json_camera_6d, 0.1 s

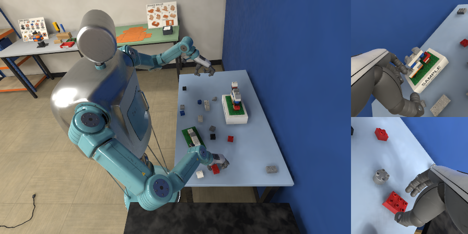R 215 263 959, 11 71 70, 97 -24 8, 48, tips 15 15 124, 21 78 125, 4 78 125. L 178 -249 1123, 11 70 71, -97 -7 22, 31, tips 16 -15 107, 16 -79 108, 6 -44 74. Base. Camera 926, -11 -70 -70
{"right": {"position": [0.215, 0.263, 0.959], "rotation": [-0.224, -0.669, 0.709, 0.968, -0.236, 0.083], "gripper": 0.048, "thumb": [0.015, 0.015, 0.124], "index": [0.021, 0.078, 0.125], "middle": [0.004, 0.078, 0.125]}, "left": {"position": [0.178, -0.249, 1.123], "rotation": [-0.201, 0.712, -0.673, -0.974, -0.070, 0.217], "gripper": 0.031, "thumb": [0.016, -0.015, 0.107], "index": [0.016, -0.079, 0.108], "middle": [0.006, -0.044, 0.074]}, "base": [0.000, 0.000, 0.000]}

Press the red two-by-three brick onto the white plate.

{"right": {"position": [0.216, 0.275, 0.971], "rotation": [-0.224, -0.668, 0.709, 0.968, -0.238, 0.082], "gripper": 0.046, "thumb": [0.015, 0.017, 0.124], "index": [0.021, 0.076, 0.125], "middle": [0.004, 0.076, 0.125]}, "left": {"position": [0.178, -0.248, 1.123], "rotation": [-0.201, 0.712, -0.673, -0.974, -0.070, 0.217], "gripper": 0.031, "thumb": [0.015, -0.015, 0.107], "index": [0.016, -0.078, 0.108], "middle": [0.006, -0.044, 0.074]}, "base": [0.000, 0.000, 0.000]}
